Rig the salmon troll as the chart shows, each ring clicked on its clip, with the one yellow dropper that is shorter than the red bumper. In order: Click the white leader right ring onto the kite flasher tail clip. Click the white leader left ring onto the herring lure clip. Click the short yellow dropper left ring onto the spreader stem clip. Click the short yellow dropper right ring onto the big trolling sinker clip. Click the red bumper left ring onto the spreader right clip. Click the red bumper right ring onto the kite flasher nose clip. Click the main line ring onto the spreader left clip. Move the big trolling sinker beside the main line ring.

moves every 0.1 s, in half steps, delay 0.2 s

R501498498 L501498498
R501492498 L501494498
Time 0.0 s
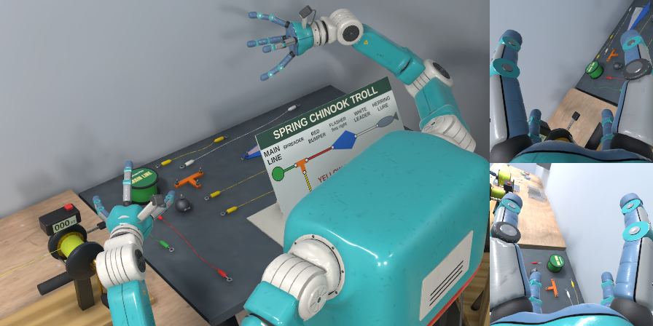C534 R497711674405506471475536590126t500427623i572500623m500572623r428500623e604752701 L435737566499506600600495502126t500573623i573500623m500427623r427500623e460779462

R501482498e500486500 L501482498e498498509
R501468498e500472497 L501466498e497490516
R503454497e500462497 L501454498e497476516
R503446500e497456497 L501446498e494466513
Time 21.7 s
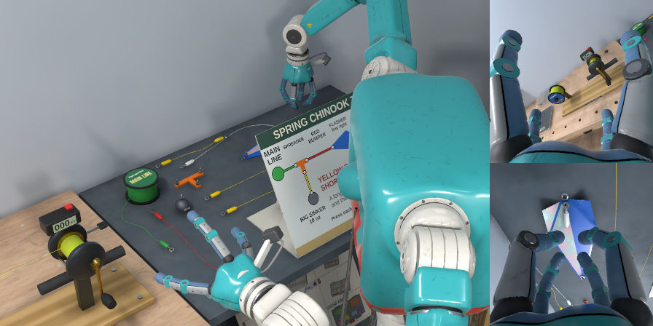C534 R523785734500600500467500405026t500480623i520500623m500520623r480500623e572684707 L473705486436507577576495564126t500573623i573500623m500427623r427500623e552754427

R457506474486516517500
R445506467484522523500
R432506461480526525500
R423502457477532528500
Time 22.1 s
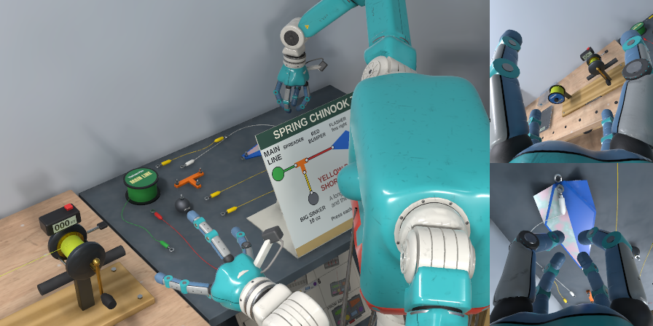C534 R517786730492599494461491408026t500480623i520500623m500520623r480500623e571686708 L473705486436507577576495564126t500573623i573500623m500427623r427500623e552754427

R411498457474538531500
R405492458472542531500
R400488459469548532500
R395482466467554531500
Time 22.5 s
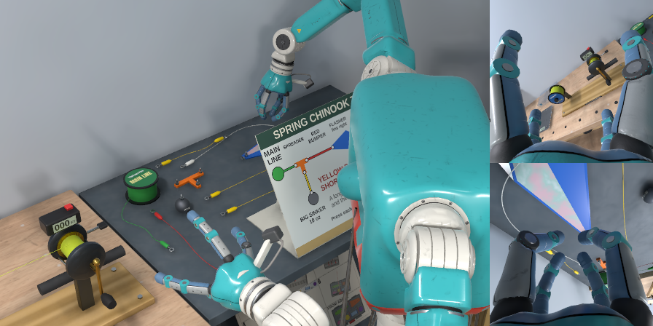C534 R500787721469594483445468423026t500480623i520500623m500520623r480500623e568690709 L473705486436507577576495564126t500573623i573500623m500427623r427500623e552754427

R396478471464556529500e466522504
R399478478462560525500
R399476482460566524500
R411482488460566516500
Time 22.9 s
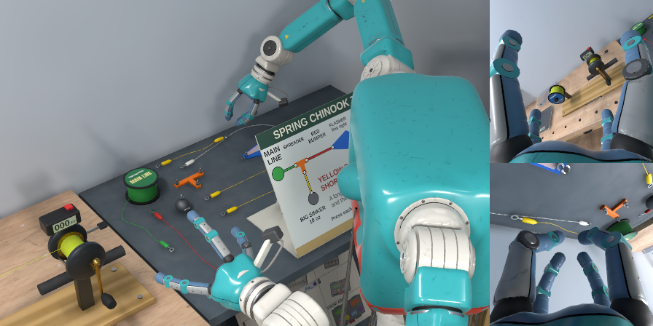C534 R478784713443579478432440458026t500480623i520500623m500520623r480500623e563695710 L473705486436507577576495564126t500573623i573500623m500427623r427500623e552754427

R422486493459566511500
R432490497459568506500
R443498498461566500500e452506492
R455504496462564496500e453504490
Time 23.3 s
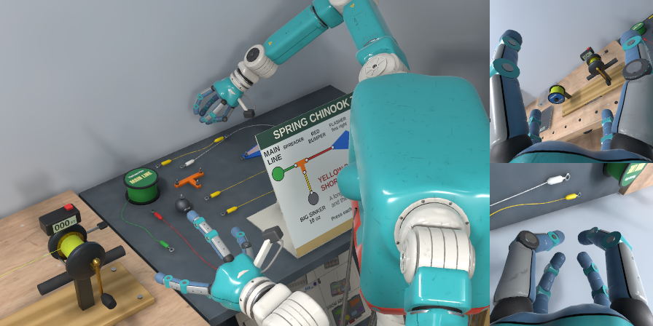C534 R458780711425566489433427513026t500480623i520500623m500520623r480500623e554699710 L473705486436507577576495564126t500573623i573500623m500427623r427500623e552754427

R466514494459568489500e455504489
R476514489464564485500e456500487
R488516485468556483500e457496485
R497516479471552483500
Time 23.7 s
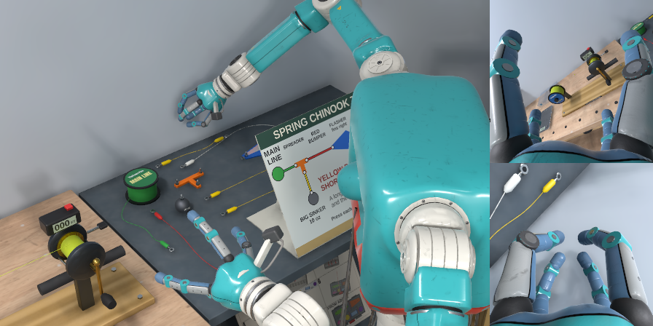C534 R447781710426567506450439562026t500480623i520500623m500520623r480500623e544700708 L473705486436507577576495564126t500573623i573500623m500427623r427500623e552754427

R504516476475548480500
R509514472477542480500
R512510472480538479500e471492485
R516508472482532480500e468488483
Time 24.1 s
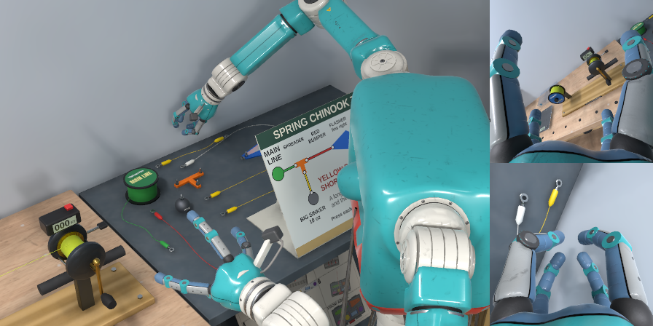C534 R447785707442579517473461588026t500480623i520500623m500520623r480500623e536699705 L473705486436507577576495564126t500573623i573500623m500427623r427500623e552754427

R515506474485526483500
R514504476488522485500
R513502480492518487500
R510500485494512491500
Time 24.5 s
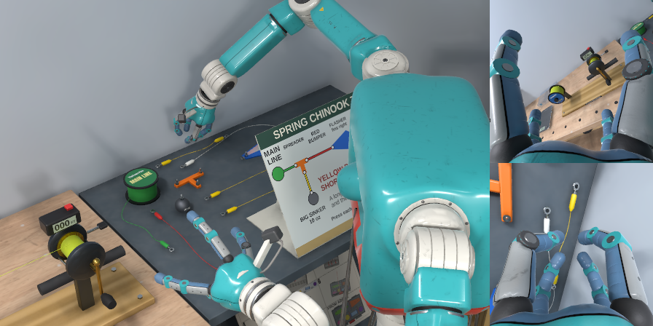C534 R450788701458589518491476597026t500480623i520500623m500520623r480500623e530698702 L473705486436507577576495564126t500573623i573500623m500427623r427500623e552754427

R507498490496508495500e490494493
hold
hold
hold
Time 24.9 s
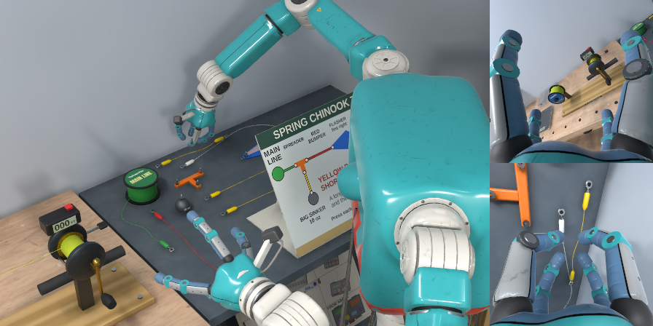C534 R452789698467593518500481598026t500480623i520500623m500520623r480500623e528697701 L473705486436507577576495564126t500573623i573500623m500427623r427500623e552754427

hold
hold
R495510504499500497500
R488524507498500496500
R484530509491502484500
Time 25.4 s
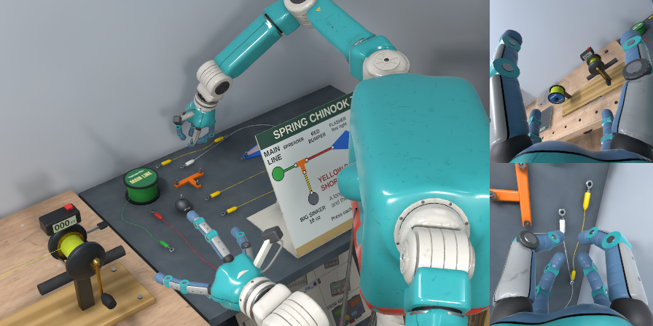C534 R452789698467593518500481598026t500480623i520500623m500520623r480500623e528697701 L473705486436507577576495564126t500573623i573500623m500427623r427500623e552754427

R486528510485504473500
R487524508482504466500
R489522505482504466500
R493520503485504473500
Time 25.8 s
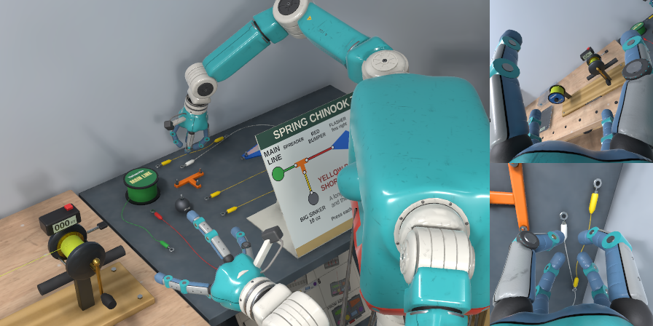C534 R449796699481598511500489599026t500480623i520500623m500520623r480500623e521702698 L473705486436507577576495564126t500573623i573500623m500427623r427500623e552754427

R497516501487504479500
R500508500493502488500
hold
hold
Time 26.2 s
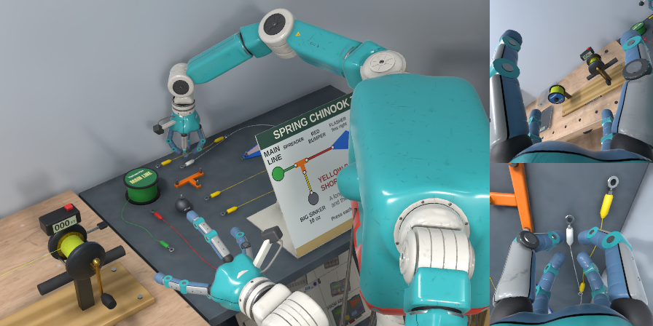C534 R448800699500600500502500600026t500480623i520500623m500520623r480500623e512712692 L473705486436507577576495564126t500573623i573500623m500427623r427500623e552754427

R503508502
R503520502
R504526501
R503522499
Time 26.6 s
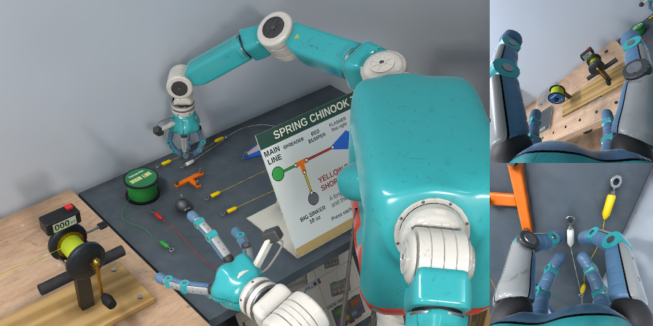C534 R448802700501600500501500600026t500480623i520500623m500520623r480500623e511713691 L473705486436507577576495564126t500573623i573500623m500427623r427500623e552754427

R502518501
R500514500
R500510500
R500506500
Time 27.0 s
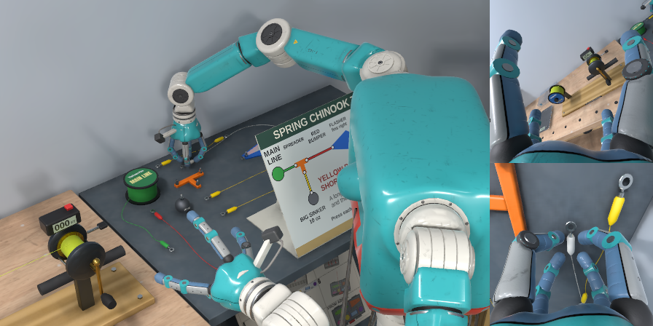C534 R449807700501600500501500600026t500480623i520500623m500520623r480500623e511717690 L473705486436507577576495564126t500573623i573500623m500427623r427500623e552754427

R502504501
hold
R503498499500498500500
hold
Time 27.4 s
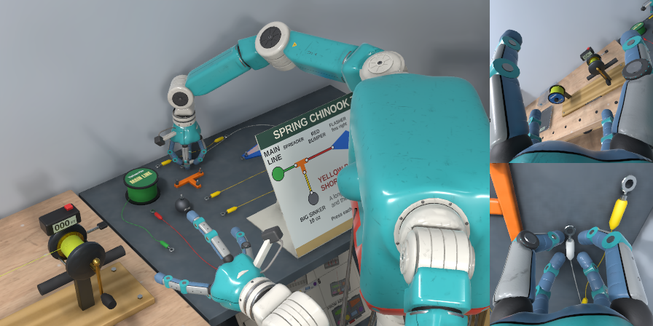C534 R448809700501600500502500600026t500480623i520500623m500520623r480500623e510719689 L473705486436507577576495564126t500573623i573500623m500427623r427500623e552754427

hold
R501496498
hold
R501498498
R503502499
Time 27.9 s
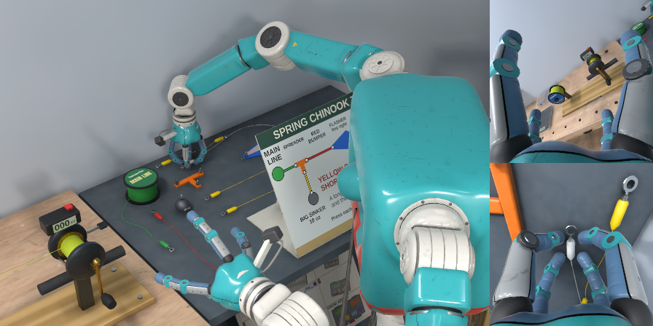C534 R448809700501600500501500600026t500480623i520500623m500520623r480500623e510719689 L473705486436507577576495564126t500573623i573500623m500427623r427500623e552754427

hold
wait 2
R503498502m500501500
R505496503
hold
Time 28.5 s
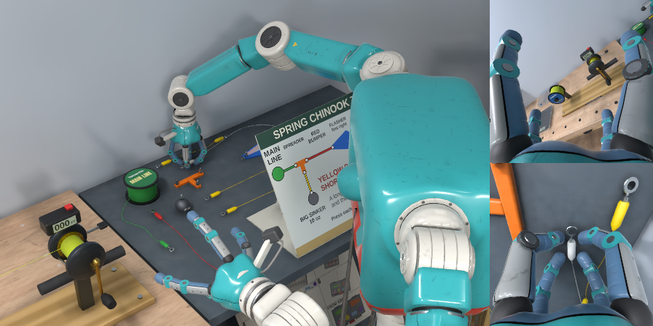C534 R448809699500600500501500600026t500480623i520500623m500520623r480500623e510719689 L473705486436507577576495564126t500573623i573500623m500427623r427500623e552754427

R502500501
hold
hold
Rm500499500
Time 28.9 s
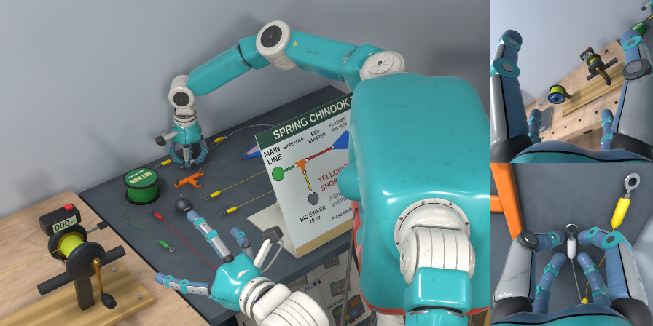C534 R449809700501600500501500600027t500480623i520500623m500520623r480500623e511718690 L473705486436506577576495564126t500573623i573500623m500427623r427500623e552754427

hold
Rt500504500i497500500m500496500r504500500
Rt500505500i496500500m500495500
Rt500505500m500495500r504500500
Rt500505500i496500500m500495500r505500500
Rt500505500i496500500m500495500
Rt500501500i498500500m500495500r505500500
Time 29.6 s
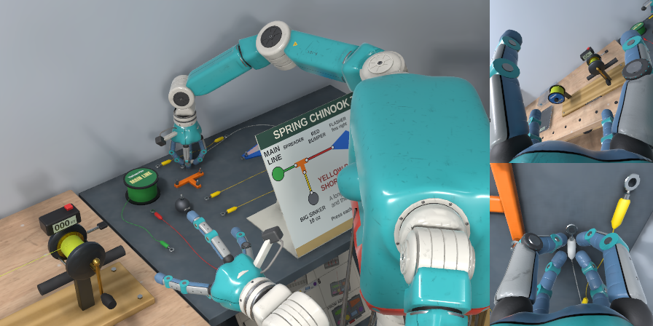C534 R449809700501600500501500600018t500485623i517500623m500516623r483500623e511719690 L473705486436507577576495564126t500573623i573500623m500427623r427500623e552754427

Rt500505497i493500497m500492496r508500496
Rt500515491i479500487m500478486r521500487
Rt500523484i468500476m500468475r531500476
Rt500524483i468500475m500467473r532500474
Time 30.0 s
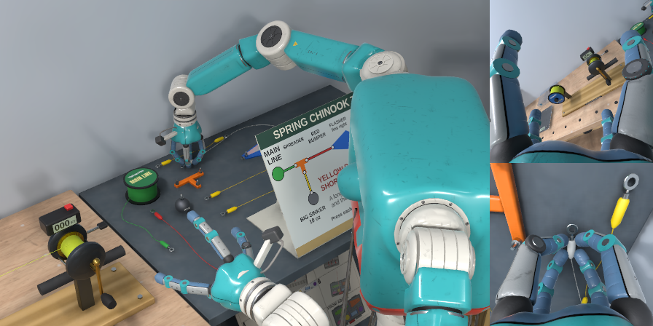C534 R449809700500600500501500600014t500487623i515500623m500514624r486500624e511718690 L473705486436507577576495564126t500573623i573500623m500427623r427500623e552754427

Rt500521486i471500478m500471477r529500478
Rt500515490i475500482m500475481r525500482
hold
Rt500512493i479500486m500479486r521500486
Rt500508496i485500491m500484491r515500491
R502498501t500503499i491500495m500490495r509500495
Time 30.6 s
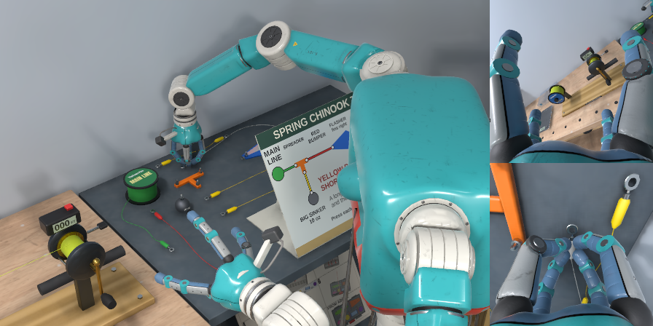C534 R449809700501600500501500600007t500491621i512500622m500511622r489500622e511718690 L473705486436506577576495564126t500573623i573500623m500427623r427500623e552754427

R502486501t500501500i495500498m500494498r505500498
R503468499500498500500
R509446497499488502500m500494497e513452516
R523436491499476502500t500504498i493500497m500492496r507500497e528442526
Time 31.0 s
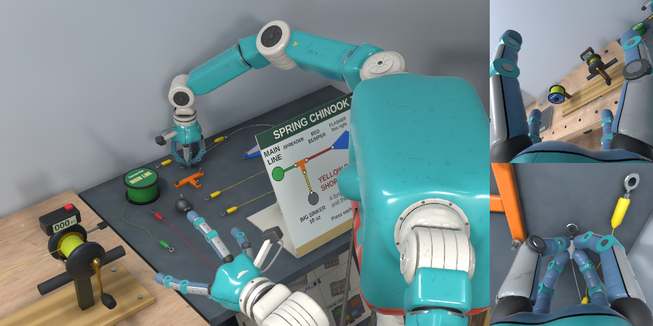C534 R449808700501600500501500600009t500489622i513500622m500512623r488500622e511718690 L473705486436507577576495564126t500573623i573500623m500427623r427500623e552754427

R551440486500464500500i492500496m500491495r508500496e549438538
R578452481500454500500t500506497i491500495m500490494r509500495
R598466480500444500500t500507496i490500494m500489493r511500494
R604476481500438500500i489500494m500487493r512500493
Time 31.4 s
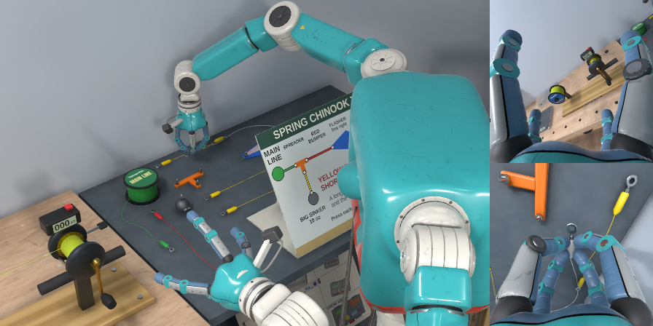C534 R454796698500600500484500599010t500489622i512500622m500512623r488500622e517706696 L473705486436506577576495564126t500573623i573500623m500427623r427500623e552754427

R609486485499434497500t500508496i487500493m500486492r513500492
R609490489499432497500t500508496i486500492m500485491r514500492
R607492495498430499500t500509495i485500491m500483490r516500490
R609494499498428499500i484500490m500482489r517500490
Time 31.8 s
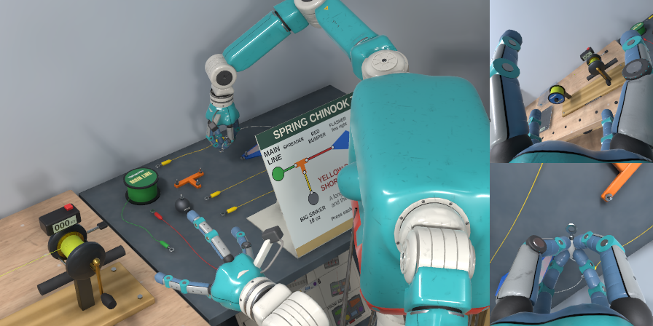C534 R476791695500600501443499582009t500490622i512500622m500512622r488500622e536697705 L473705486436506577576495564126t500573623i573500623m500427623r427500623e552754427

R608496505499426497500t500510494i482500489m500481488r518500489
R604498510501426498500t500511494i481500488m500480487r519500488
R604498515500428500500t500511493i480500487m500479486r520500486
R605498520498428499500t500513491m500478485r521500485
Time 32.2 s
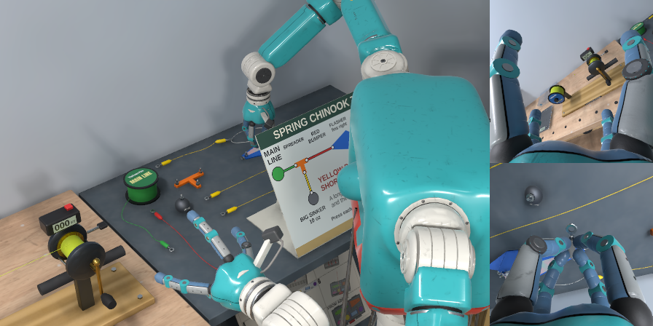C534 R499790695500600500409500541008t500490622i512500622m500512622r488500622e555693709 L473705486436506577576495564126t500573623i573500623m500427623r427500623e552754427

R606498526498426499500t500514491i478500485m500477484r522500485e591484487
R604500532501426498500t500515490m500476483r523500484e594484482
R602502535500430500500i476500483m500475482r524500483
R601504539499432497500t500516489m500474481r525500482
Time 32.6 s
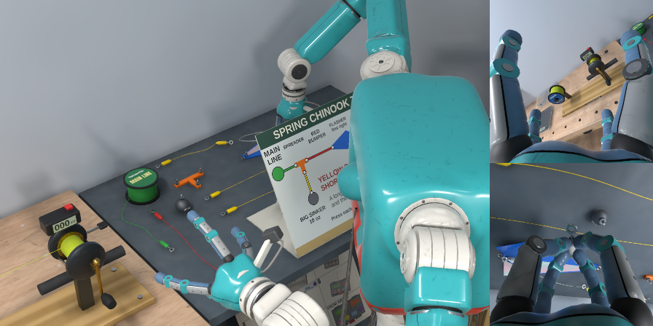C534 R521790699500600500401500488008t500490621i512500622m500512622r488500622e576689708 L473705486436506577576495564126t500573623i573500623m500427623r427500623e552754427

R600508546499436497500t500517489i475500482m500473480r526500481
R593514548498442499500t500517488i474500480m500472479r527500480
R579524544498450499500t500518487i473500479m500471477r528500478e509484490
R560534536498458499500t500519486i472500478m500470476r529500477e481488504
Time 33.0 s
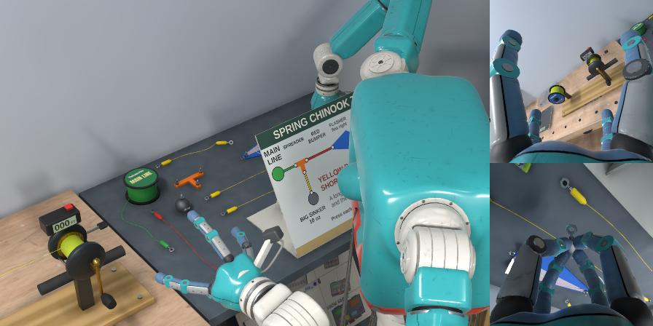C534 R543792707500600500418500442008t500490621i512500622m500512622r488500622e592685702 L473705486436506577576495564126t500573623i573500623m500427623r427500623e552754427

R534540521500470500500i471500477m500470475r530500476e464500514
R513538509500480500500t500520485i470500476m500469474r530500475e456508519
R503524502500488500500t500521485i470500475m500468473r531500474
R500508500500496500500
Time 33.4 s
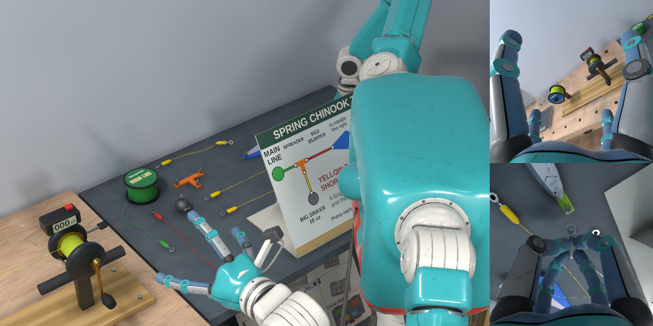C534 R556799715500600499439499420008t500491621i512500622m500511622r488500622e590683702 L473705486436507577576495564126t500573623i573500623m500427623r427500623e552754427

hold
hold
hold
hold
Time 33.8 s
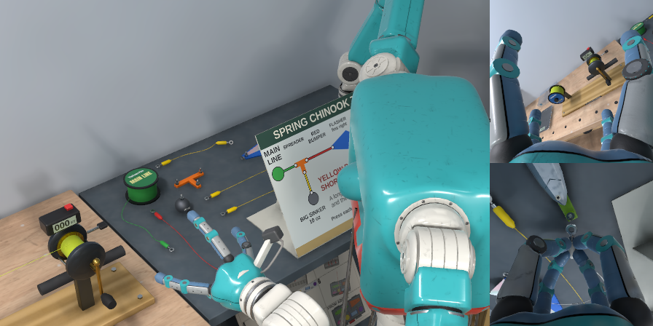C534 R556803715500600498443499418008t500491621i512500622m500511622r488500622e586684704 L473705486436506577576495564126t500573623i573500623m500427623r427500623e552754427

R506500502504500501500
R511502502508500503500
R512506501508500503500e489496502
R507508500506500502500e482498505
R503508499504500501500
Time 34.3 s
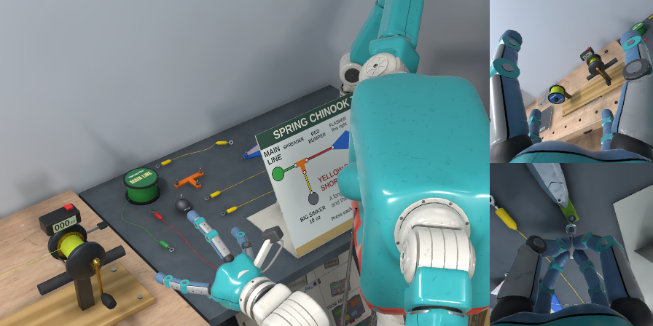C534 R557803715500600501443501418008t500491621i512500622m500511622r488500622e586683704 L473705486436507577576495564126t500573623i573500623m500427623r427500623e552754427

R500508500
R500510500
R500512500
hold
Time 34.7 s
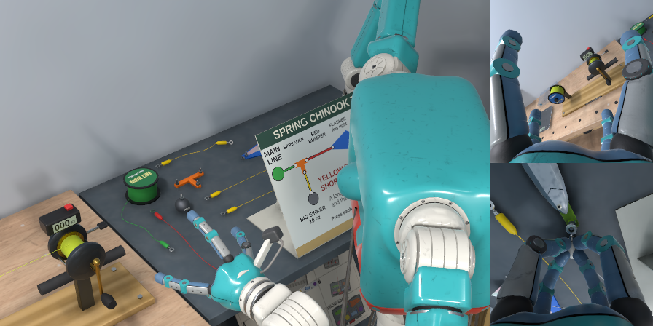C534 R558805715499600505443503418008t500491621i512500622m500511622r488500622e583684705 L473705486436507577576495564126t500573623i573500623m500427623r427500623e552754427

hold
hold
R502506501497500508500t500522483i468500472m500466470r533500471
R504510501497500515500t500523482i466500470m500465468r534500469
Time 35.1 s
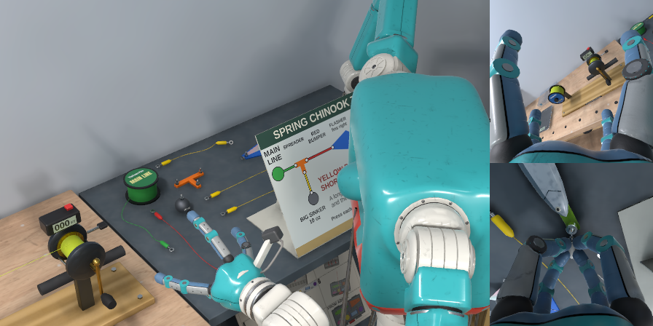C534 R558807715499600505443503418007t500491621i512500622m500511622r488500622e582685706 L473705486436507577576495564126t500573623i573500623m500427623r427500623e552754427

R504512501496500517500m500465467
R504514501496500517500t500523482r535500468
R503516502497500515500
R503516502497500512500
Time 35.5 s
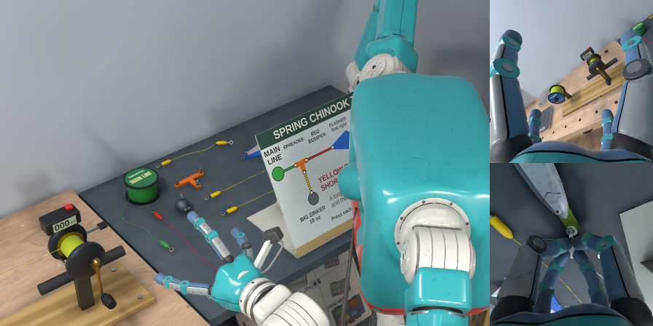C534 R558808715491600504443498418007t500491620i511500621m500511622r489500622e582685706 L473705486436506577576495564126t500573623i573500623m500427623r427500623e552754427

R502518501496500509500
R502518501
R502518501495500504500
R502516501496500499500
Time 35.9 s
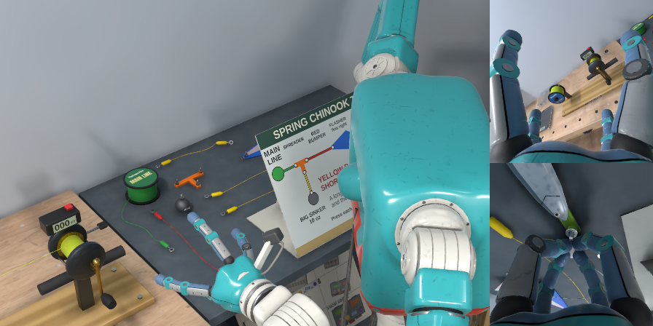C534 R558808715482598503444492418006t500492619i511500620m500512622r489500622e584685705 L473705486436506577576495564126t500573623i573500623m500427623r427500623e552754427

R499512502497500491500
R497504501500500483500
R497494501501500484500e483494500
R499486502501500488500
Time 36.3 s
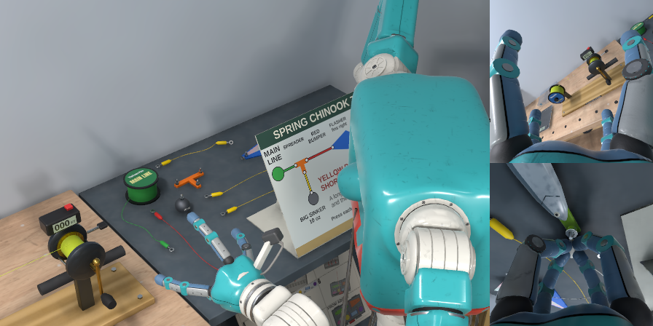C534 R558808715484599503444494418006t500492619i511500620m500512622r489500622e583685705 L473705486436506577576494564126t500573623i573500623m500427623r427500623e552754427

R498486499
hold
hold
hold
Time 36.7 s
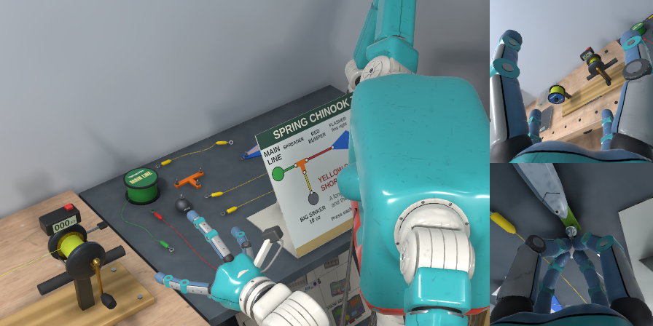C534 R558806715494600504444499417007t500491620i511500621m500512622r489500622e581683705 L473705486436507577576495564126t500573623i573500623m500427623r427500623e551754427

hold
hold
hold
hold
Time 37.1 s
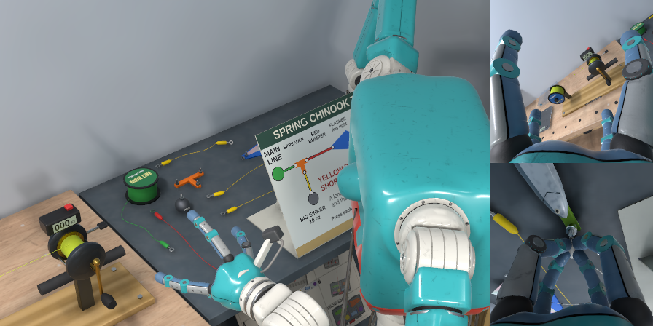C534 R558806715493600504444499417007t500491620i511500621m500511622r489500622e581683705 L473705486436507577576495564126t500573623i573500623m500427623r427500623e552754427

hold
hold
hold
hold
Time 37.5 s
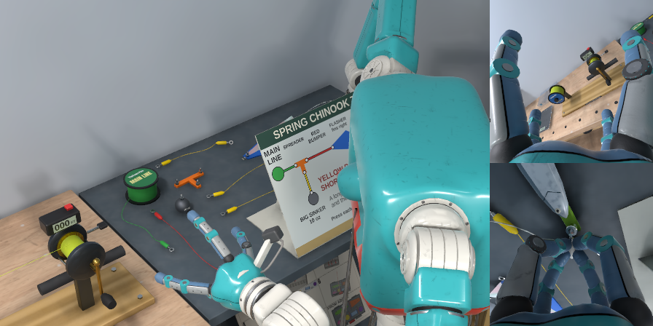C534 R558806715493600504444499417007t500491620i511500621m500511622r489500622e581683705 L473705486436507577576495564126t500573623i573500623m500427623r427500623e552754427

hold
hold
R502502501t500519487i472500478m500470475r529500476
R502506501t500512493i481500488m500479486r520500487
R500504500t500504498i493500497m500492496r507500496
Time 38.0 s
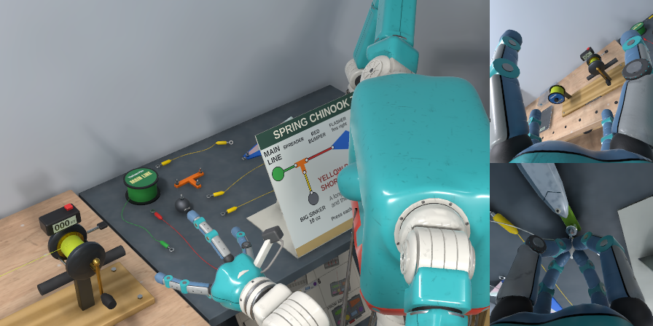C534 R558806715493600504444499417007t500491620i511500621m500511622r489500622e581683705 L473705486436507577576495564126t500573623i573500623m500427623r427500623e552754427

Rt500499500i501500500m500501500r499500500
Rt500498500i502500500m500502500r498500500
R502500501t500497500i503500500m500503500r497500500
Rt500497500i503500500m500504500r496500500
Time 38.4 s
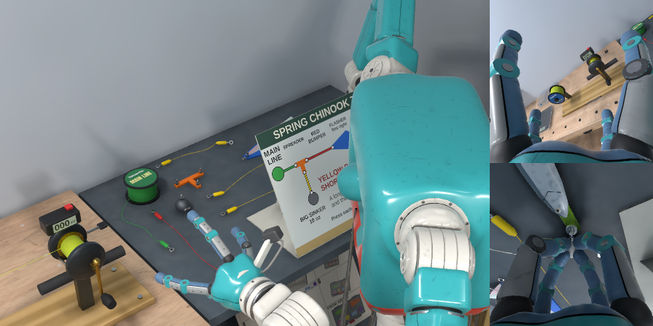C534 R558807715493600504444499417009t500490621i512500622m500512623r488500622e580684705 L473705486436507577576495564126t500573623i573500623m500427623r427500623e552754427

Rt500497500i503500500
hold
R500496500t500498500i502500500
R500478500500502500500t500499500i501500500
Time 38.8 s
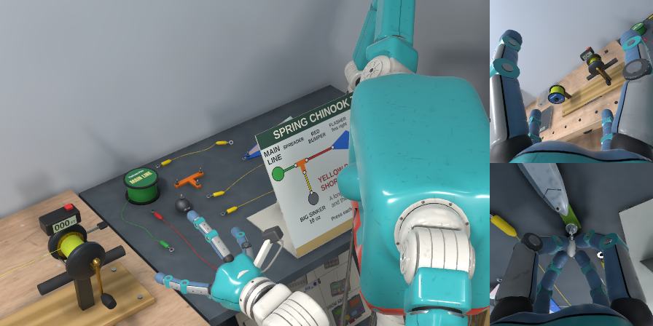C534 R558807715493600504444499417016t500487621i515500621m500516622r485500622e580684705 L473705486436507577576495564126t500573623i573500623m500427623r427500623e552754427

R496458499503506499500m500502500r498500500
R482446495509516501500t500498501i501500501e540472476
R463444490515526503500t500497502i502500501m500503500r497500501e546480478
R442452490522534507500t500496502i502500501e537498489
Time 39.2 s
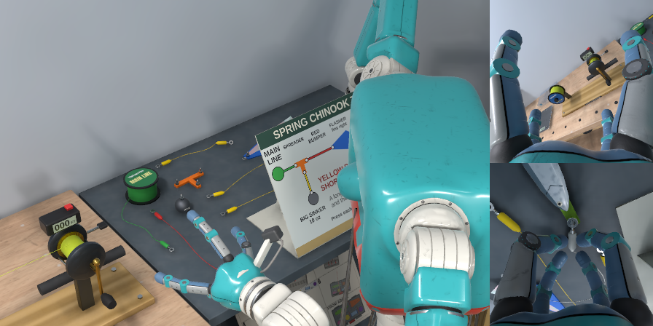C534 R558803715494600505442500419019t500485621i517500621m500517622r483500622e583681704 L473705486436507577576495564126t500573623i573500623m500427623r427500623e552754427

R421468488524542514500i502500501m500501501e514520505
R405478487520550521500m500501501e488534518
R392482485508558524500e468536526
R385486485494564527500
